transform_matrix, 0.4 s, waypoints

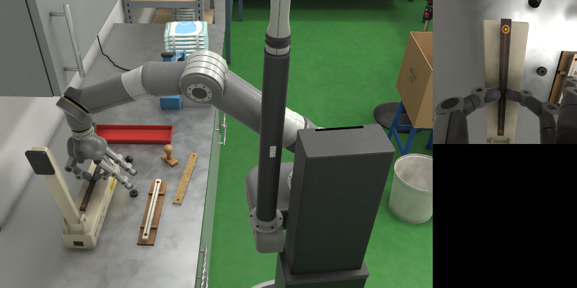R 210 644 994, 0 0 -100, -14 -99 0, 8, tips 0 -21 158, 30 116 164, 0 11 161, -30 115 164. Base. Camera -863 333 1980, 77 -5 -63, -8 -100 -2
matrix: 0.989 -0.145 0.000 0.210 -0.145 -0.989 0.004 0.644 -0.001 -0.004 -1.000 0.994; gripper: 0.008; thumb: 0.000 -0.021 0.158; index: 0.030 0.116 0.164; middle: 0.000 0.011 0.161; ring: -0.030 0.115 0.164
base: 0.000 0.000 0.000

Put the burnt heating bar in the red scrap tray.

matrix: 0.989 -0.145 0.000 0.209 -0.145 -0.989 0.003 0.644 -0.001 -0.003 -1.000 1.007; gripper: 0.000; thumb: 0.000 -0.011 0.154; index: 0.030 0.106 0.171; middle: 0.000 -0.002 0.154; ring: -0.030 0.106 0.170
